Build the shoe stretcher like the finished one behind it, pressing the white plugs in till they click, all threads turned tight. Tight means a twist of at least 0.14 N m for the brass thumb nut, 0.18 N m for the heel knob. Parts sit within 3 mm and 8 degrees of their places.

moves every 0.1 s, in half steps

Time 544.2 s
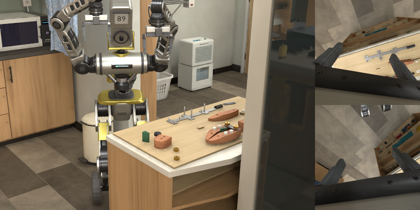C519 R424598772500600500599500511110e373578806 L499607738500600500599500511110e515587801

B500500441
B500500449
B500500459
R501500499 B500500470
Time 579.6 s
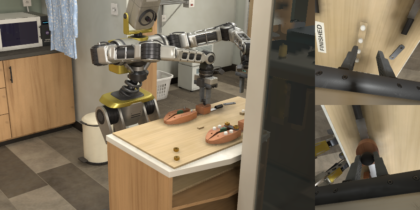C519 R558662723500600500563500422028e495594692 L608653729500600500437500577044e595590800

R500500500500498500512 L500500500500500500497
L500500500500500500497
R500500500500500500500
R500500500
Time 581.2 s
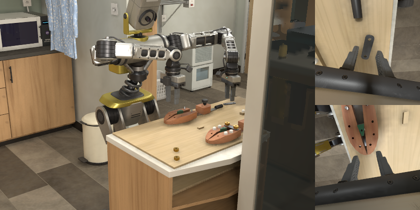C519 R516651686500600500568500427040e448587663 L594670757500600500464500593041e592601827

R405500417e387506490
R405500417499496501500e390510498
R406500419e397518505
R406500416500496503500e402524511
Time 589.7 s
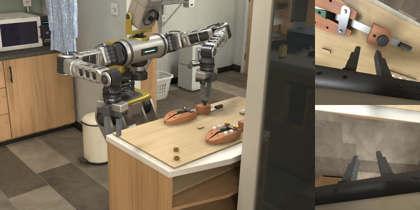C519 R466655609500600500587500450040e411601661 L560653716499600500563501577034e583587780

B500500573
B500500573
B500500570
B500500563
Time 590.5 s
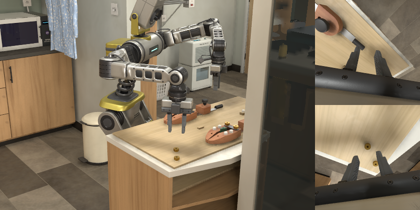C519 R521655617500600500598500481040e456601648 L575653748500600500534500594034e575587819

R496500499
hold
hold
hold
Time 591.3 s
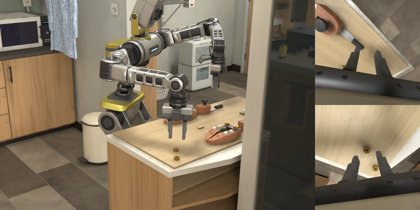C519 R521664616500600500598500481040e456603648 L575653748500600500534500594034e575587819

R496568499
R496556499
R499542499
R500524500
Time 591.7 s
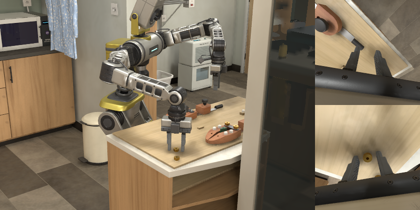C519 R520675616500600500598500481040e457605647 L575653748500600500534500594034e575587819

hold
hold
R500500500500502500460 L500500500500500500508
hold
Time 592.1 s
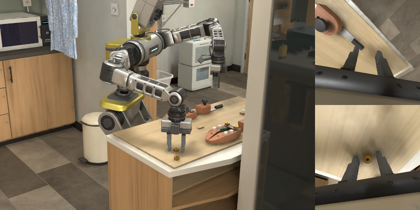C519 R520675616500600500598500480026e457605647 L575653748500600500534500594042e575587819

hold
hold
R500494500 L501502499499496501500
R500462500 L503510491493472510500
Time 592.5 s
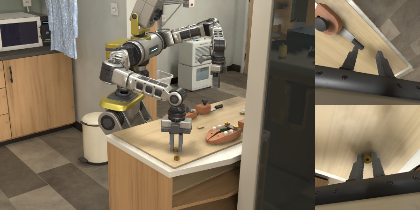C519 R520675616500600500598500480019e457605647 L575653748500600500533500594042e575587820

R501428507500494500500 L506518486489446520500
R506418540500474500500 L508526483487428530500
R510430575500452500500 L510528479488418535500
R516458603500432500500 L510528476490418538500
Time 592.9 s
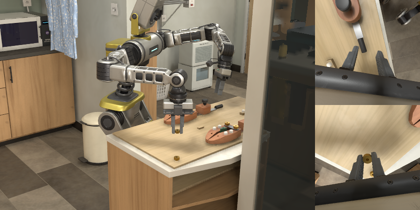C519 R522658627501600499600499505019e453603648 L577659744480597485475510596042e577595822

R518486619501420501500 L510524479496424538500e506532506
R516500626501418501500 L508520483500438534500e503522503
R518502627501418501500e514488500 L507514487500456525500
R519500629500416500500 L504508493500478514500
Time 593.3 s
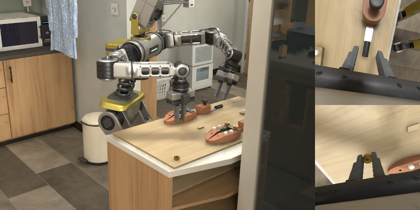C519 R526657654500600499579501562019e453602648 L579663740468591474437500578042e577600823

R519500629503416500500
R518502627503416500500 L499500499500500500500
R518502627501416501500
R518500627501416501500e575476504
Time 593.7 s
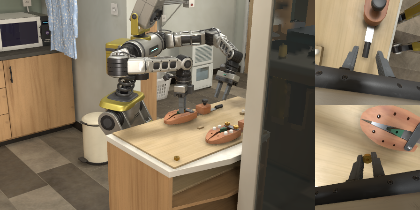C519 R530657681500600499527501596019e464599648 L579663740467591473437500577042e577601823

R518502627503418500500e586472512
R516502620501422499500
R515504610500428500500
R513512586501444501500
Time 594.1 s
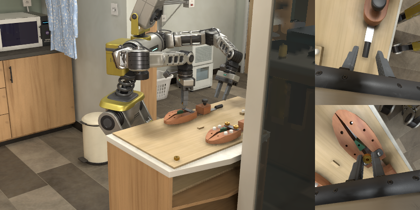C519 R533658706500600499471501596019e483594652 L579663740467591473437500577042e577601823

R509518559503462500500
R504514530501482499500
hold
R500500500500500500500
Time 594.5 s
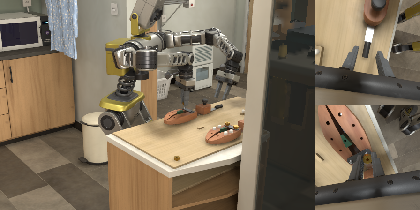C519 R534661711500600500459500591019e491594654 L579663740467591473437500578042e577601823

R500500497
hold
R501500499500496500500 L500502500
R501504499500478500500 L500516500500498500500
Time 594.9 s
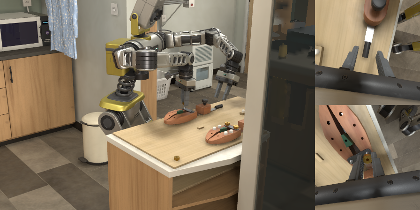C519 R534661711500600500458500591019e491595654 L579663740467591473437500578042e577601823

R500506497500462500500e500502500 L499532501
R500508497500458500500 L499536501
R501506499500464500500 L501534501
R500508500500480500500 L500532500
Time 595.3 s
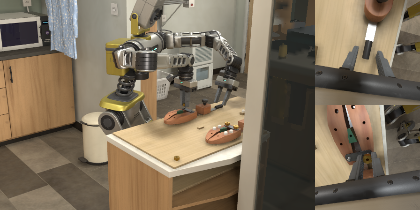C519 R534662711500600500433500575019e491595654 L579671740467591473436500577042e578604823

R500510500 L500530500
R500512500 L500518500
R500512500500500500500
hold
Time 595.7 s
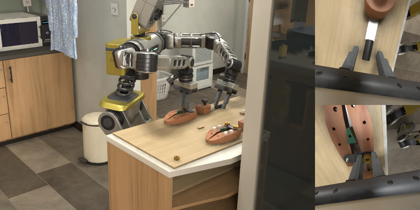C519 R534664711500600500433500574019e491597654 L579674740467591473436500577042e578607822

L500500500
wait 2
R500502500500546500500e500496500 L500500500500500500470
R500502500500592500500
R500502500500610500500
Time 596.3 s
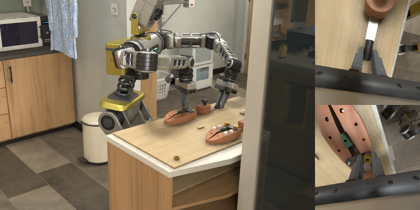C519 R534664711500600500451500587019e491596654 L579674740467591473436500577019e578606822

R500502500500612500500e500496500
R500502500500612500500
R500502500500612500500
R500502500500612500500e500496500
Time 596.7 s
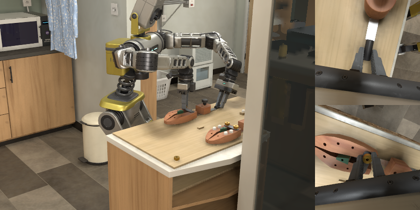C519 R534664711500600500541500591019e491596654 L579674740467591473436500577018e578606822

R500502500500612500500
R500502500500612500500
R500502500500612500500e500496500
R501502499500612500500
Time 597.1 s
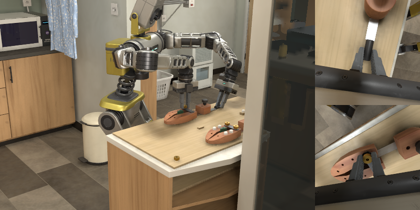C519 R534664711500600500591500541019e492595654 L579674740467591473436500577018e578606822

R501502499500612500500
R501502499500612500500e500492503
R501502499500612500500
R503502500500612500500
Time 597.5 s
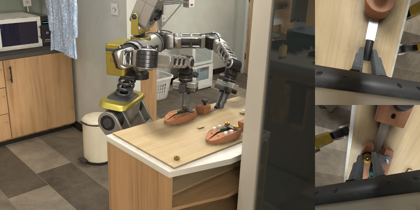C519 R534665711500600500592500460019e492594655 L579674740467591473436500577018e578607823

R501502499500612500500
R501502499500612500500e501496501
R501502499500612500500
R503502500500612500500
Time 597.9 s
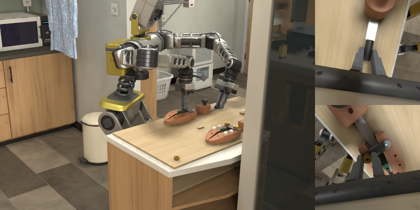C519 R534665711500600500523500403019e492593655 L579674740468591473436500577018e578607822

R503502500500612500500e501496501
R503502500500612500500
R501502499500612500500
R501502499500612500500e500496500
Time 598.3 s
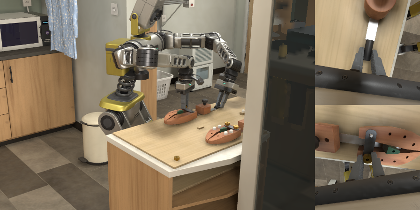C519 R534665711500600500443500418019e492593655 L579674740468591473436500577018e578607823

R501502499500612500500
R501502499500612500500
R501502499500612500500e500494503
R501502499500612500500
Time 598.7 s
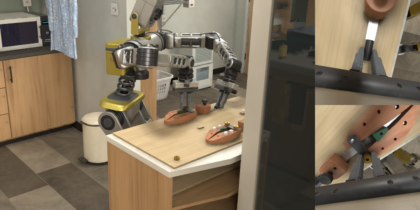C519 R534665711500600500403500476019e492592655 L579674740468591473436500577018e578607823

R501502499500604500500
R501502499500566500500
hold
R501500499500504500500
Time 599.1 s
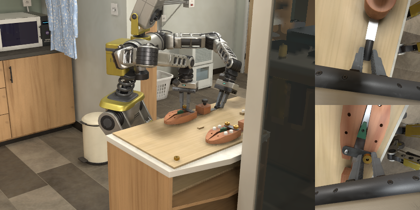C519 R534665711500600500406500535019e492591655 L579674740468591473436500577018e578607823

hold
R501502499500492500510
R500502500500452500509
R500500500500410500500e501498501
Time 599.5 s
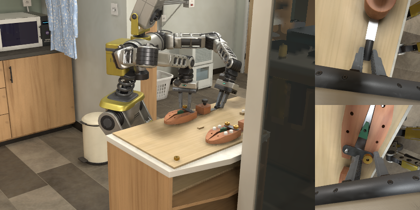C519 R534665711500600500402500522028e492592655 L579674740468591473436500577018e578607823

R500500500500392500500
R500500500500388500500
R500500500500388500500
R500498500500388500500e500498500
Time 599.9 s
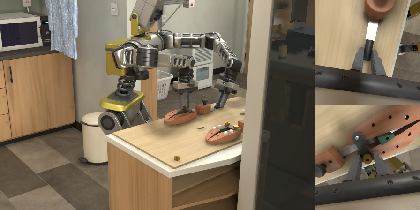C519 R534665711500600500417500444028e492593655 L579674740468591473436500577018e578607823

R500500500500386500500
R500500500500386500500
R500500500500388500500
R500500500500388500500e499500499
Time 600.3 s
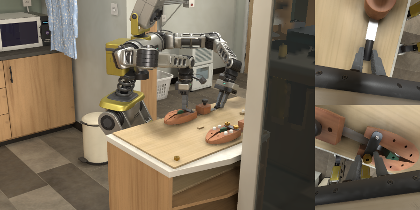C519 R534665711500600500476500403028e492593655 L579674740468591473436500577018e578607823

R500500500501388499500
R501500501500388500500
R501500499500388500500e500500500
R501500499500388500500
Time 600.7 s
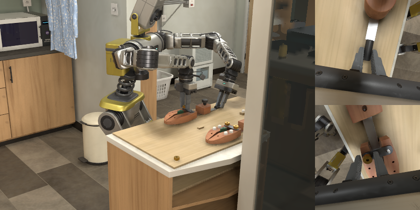C519 R534665711500600500564500423028e492594655 L579674740468591473436500577018e578607823

R500500500500388500500
R500500500500386500500
R500500500500386500500e499502499
R500500500500388500500
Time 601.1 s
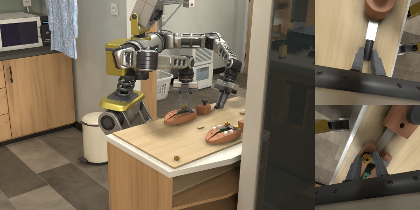C519 R534665711500600500600500497028e492595654 L579674740468591473436500577018e578607823

R500500500500388500500
R500500500500388500500e500502500
R500500500500388500500
R500500500500388500500
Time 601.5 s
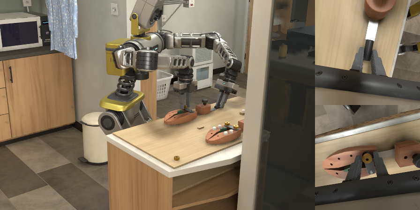C519 R534665711501600500570500572028e491595654 L579674740468591473436500577018e578607823

R500500500500388500500e500502500
R500500500500388500500
R500500500500388500500
R500502500500388500500e501500501
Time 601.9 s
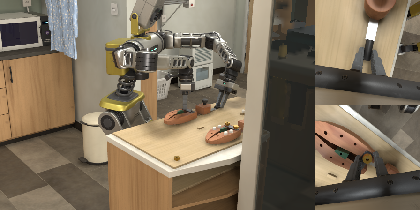C519 R534665711500600500494500600028e491596654 L579674740468591473436500577018e578607823

R500500500500386500500
R500498500500394500500
R500500500500434500500
hold
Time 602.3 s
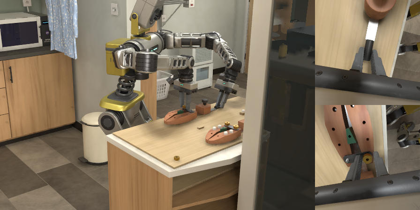C519 R534665711500600501431500572028e491597654 L579674740468591473436500577018e578607823

hold
R500500500500500500500
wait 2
R500500500499546501472
R500500500499594501500e503492503
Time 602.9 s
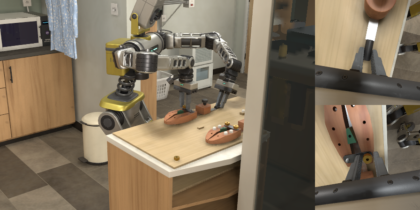C519 R534665711500600500439500580028e491597654 L579674740468591473436500577018e578607823

R500500500500612500500
R500500500500612500500
R500500500500612500500
R500500500500612500500e500496500
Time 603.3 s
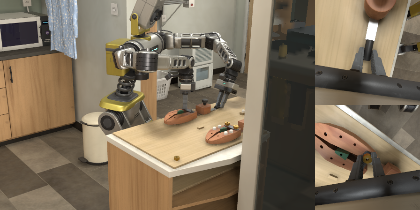C519 R534665711500600500518500598019e491596654 L579674740468591473436500577018e578607823

R500500500500612500500
R500500500500612500500
R500500500500614500500e500492503
R500500500500614500500
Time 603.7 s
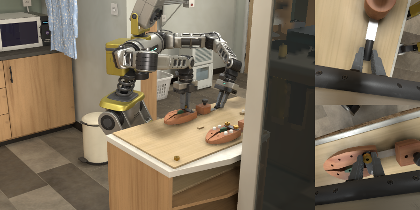C519 R534665711500600500585500553019e491595654 L579674740467591473436500577018e578607823

R500500500500612500500
R500500500500612500500
R500500500500614500500e501494501
R501500501500614500500
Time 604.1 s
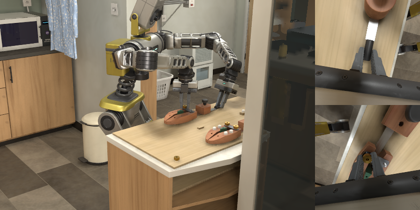C519 R534665711500600500598500482019e491594654 L579674740467591473436500577018e578607823

R501500501500612500500
R501500499501612501500e500494503
R501500499501612501500
R501500499500614500500
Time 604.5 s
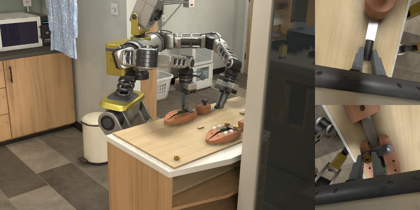C519 R534665711500600500544500410019e491593655 L579674740468591473436500577018e578607823

R501500501500614500500
R501500501500612500500e501492501
R503500500500612500500
R501500499500612500500
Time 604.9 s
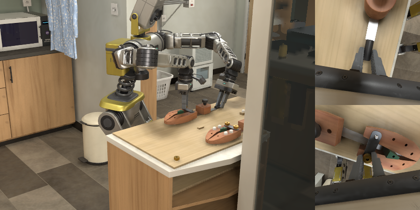C519 R534665711500600500463500407019e492592655 L579674740468591473436500577018e578607823

R501500499500614500500
R500500500500614500500e501496501
R500500500500612500500
R500500500500612500500e501490504
